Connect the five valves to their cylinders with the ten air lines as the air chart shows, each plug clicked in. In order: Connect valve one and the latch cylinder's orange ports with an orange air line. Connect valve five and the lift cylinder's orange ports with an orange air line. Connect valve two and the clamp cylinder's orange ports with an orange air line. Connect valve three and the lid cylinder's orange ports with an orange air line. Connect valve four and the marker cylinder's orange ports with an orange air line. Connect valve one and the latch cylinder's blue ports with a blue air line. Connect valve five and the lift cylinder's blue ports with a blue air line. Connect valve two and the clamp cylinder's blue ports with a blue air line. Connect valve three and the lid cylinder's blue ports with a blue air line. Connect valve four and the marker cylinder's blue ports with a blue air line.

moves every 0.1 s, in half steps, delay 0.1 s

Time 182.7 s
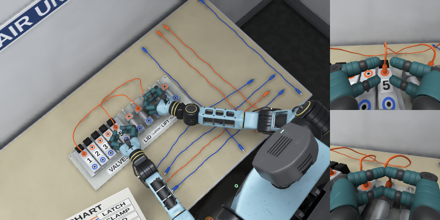C572 R459907397412521543545504589000t519495610i519506610m481503605r481494608e581882360 L433904362443517580581500558013t519515609i519486609m481485609r481515609e510885256

Rt500514487i500480480m500488489r500515485 L502500499
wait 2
Ri500479479m500487489r500516485 L502500499
R500500496
R498500492
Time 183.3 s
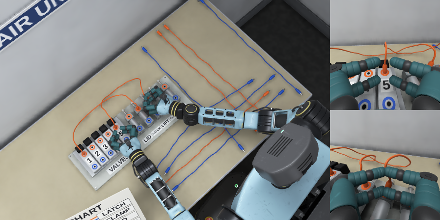C572 R459907397412521543545504589000t519495610i519506610m481503605r481494607e581882360 L433905362443517580581500558013t519515609i519486609m481485609r481515609e510885256

R496500489
R496500489
R495500491
R497502495
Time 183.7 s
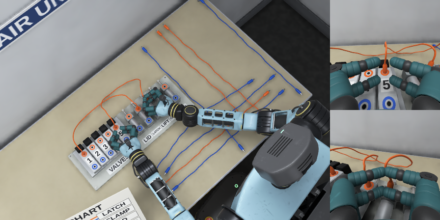C572 R458907395412521543545504589000t519495610i519505610m481503605r481494607e581882358 L433905362443517580581500558013t519515609i519486609m481485609r481515609e509885256

R501504497
hold
hold
hold
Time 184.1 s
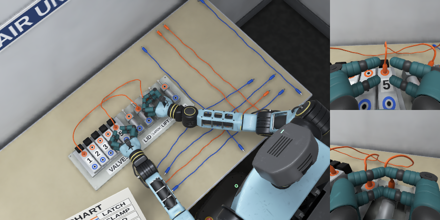C572 R457908395412521543545504589000t519495610i519505610m481503605r481494607e580882358 L433905362443517580581500558013t519515609i519486609m481485609r481515609e509885256

hold
Rt500513488i500481481m500489490r500514486
R504498502t500505493i500490489m500496497r500507493
R506496503t500495498i500503497m500506503r500496500
R508496507t500490499i500509499m500511504r500492501
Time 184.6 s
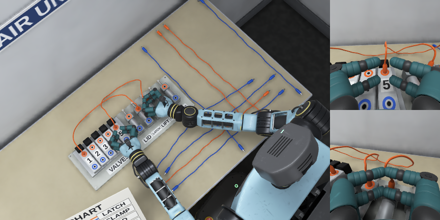C572 R458908395412522543545504589000t519495609i519505609m481504605r481494607e580882358 L433905362443517580581500558013t519515609i519486609m481485609r481515609e509885256

R511496507i500510500m500510504r500493501
R512496509i500509501m500509504
R511496507t500498501i500506501m500506503
R508496507m500505502
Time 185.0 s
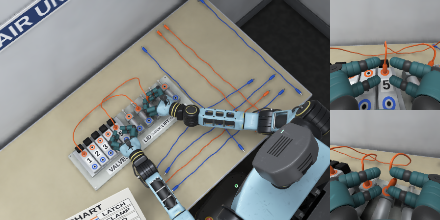C572 R459908396412522543545504589014t519485608i519516609m481513608r481486609e582882359 L433905362443517580581500558013t519515609i519486609m481485609r481515609e509885256

Rm500504502
hold
Ri500498499m500499500
Ri500497499
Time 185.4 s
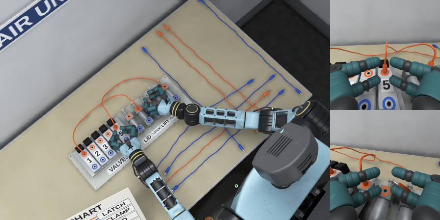C572 R460907397412521543545504589017t519485609i519518610m481517610r481486609e582882360 L433905362443517580581500558013t519515609i519486609m481485609r481515609e509885256

Rm500498499
Ri500498500
R503498498
R508488498m500499500 L505498497
R511478496 L508496493
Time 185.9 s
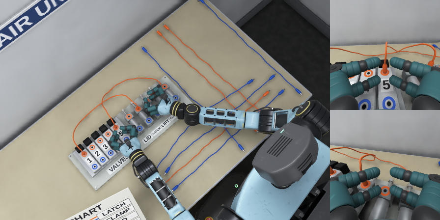C572 R460907397412521543545504589014t519485609i519515609m481515609r481486609e582882360 L433905362443517580581500558013t519515609i519486609m481485609r481515609e510885256

R519470496493510500500 L511496491
R524468498485520497500 L513494490
R530472499476530498500e502508476 L513494490
R532478503470538496500 L513494490
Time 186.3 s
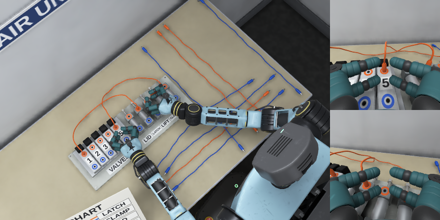C572 R462903396414523546549507587013t519485609i519515609m481515609r481486609e585883361 L434904361443517580582500558013t519515609i519486609m481485609r481515609e511886255

R533482504466542497500 L511496491
R532484507465544495500 L511496491
R533488509465546495500 L509496492
R531490510465546495500 L509496492
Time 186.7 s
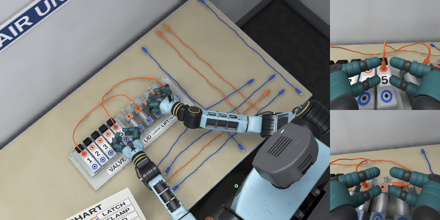C572 R467901397424533557564519575013t519485609i519515609m481514609r481486609e584884355 L435904359443517580581500558013t519515609i519486609m481485609r481515609e513886254

R532492512465546495500 L509496492
R532494512465546495500e459488473 L509496492
R532496512465546495500e461486497 L510496494
R532496512465546495500e461482516 L510496494
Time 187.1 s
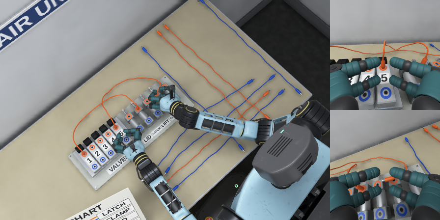C572 R473900399443549566582530548013t519485609i519515609m481514609r481486609e578883348 L437903358443517580581500558013t519515609i519486609m481485609r481515609e514886253

R531498514465546495500e461480520 L510496494
R531498514465546495500e457478518 L510496494
R531500514465546495500e456476516 L510496494e499500491
R531500514465546495500e457474518 L509496495
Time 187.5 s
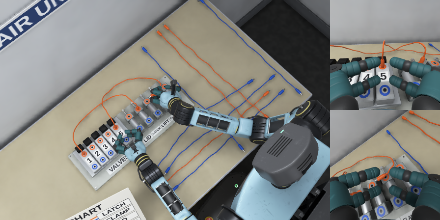C572 R477900401459562568591535523013t519485609i519515609m481514609r481486609e573880351 L438903357443517580581500558013t519515609i519486609m481485609r481515609e515887252

R530502515465546495500e456472516 L508496493
R531502517465546495500e456472512 L508496493
R530504515465544495500e458470515 L509496492
R530504515465544495500e459468517 L510496494
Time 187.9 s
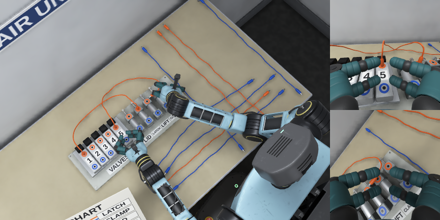C572 R483901404480577561594533488013t519485609i519515609m481514609r481486609e566877353 L439903356443517580581500558013t519515609i519486609m481485609r481515609e516887250

R528506516465544495500 L510496494
R528508516465544495500 L510496494
R528508516465544495500 L509496492
R527508515465544495500 L509496492
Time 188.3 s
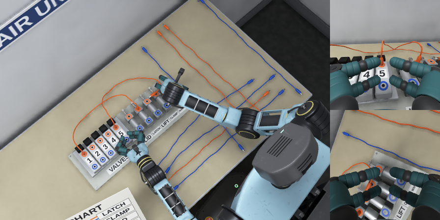C572 R488902407496588547588526459013t519485609i519515609m481514609r481486609e560872355 L440902355443517580581500558013t519515609i519486609m481485609r481515609e517887249

R526510513465544495500 L511496491
R524514514466544494500 L512496493
R521514513467542496500 L512494493
R519516512470538496500 L512494493
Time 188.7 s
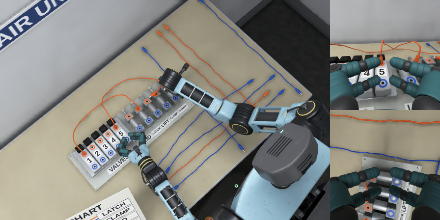C572 R492905409508596528575513435013t519485609i519515609m481514609r481486609e554866358 L442902354443517580581500558013t519515609i519486609m481485609r481515609e518887248

R517514509477530497500e477466516 L511496491
R512514505486518499500e482478505 L511496491
R507510500493510500500 L509496492
hold
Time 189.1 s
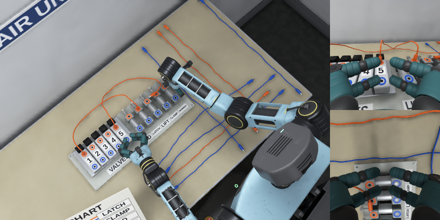C572 R495907411514598512561501421013t519485609i519515609m481514609r481486609e551860362 L443901353443517580581500558013t519515609i519486609m481485609r481515609e520887246

hold
hold
hold
Re503500510
Re508502518
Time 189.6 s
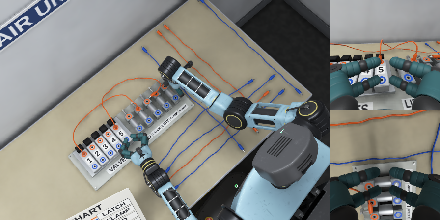C572 R495908411514598510560500420013t519485609i519515609m481514609r481486609e550860361 L444901352443517580581500558013t519515609i519486609m481485609r481515609e520887246

hold
hold
hold
hold
